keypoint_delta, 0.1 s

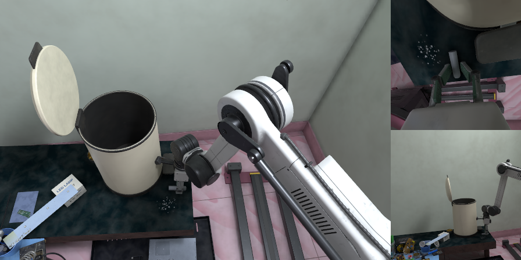R -30 1050 477, -8 99 -13, 1 13 99, 25. Camera 1315, 3 81 59, 100 -3 0

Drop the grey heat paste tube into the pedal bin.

R500500500500503512500499486
